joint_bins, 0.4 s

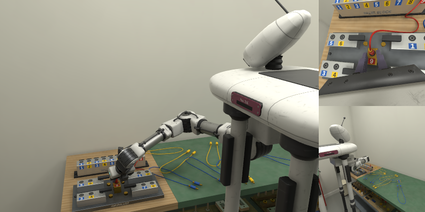R joints -18 90 -101 103 49 -92 109, 554 501 81, 62 17 -77, 27 -96 1, 26. Torso joints 667. Base. Camera -588 589 774, 93 -24 -29, -26 -96 -2

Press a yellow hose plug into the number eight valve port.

139 134 143 147 143 125 114 59 128 128 128 128
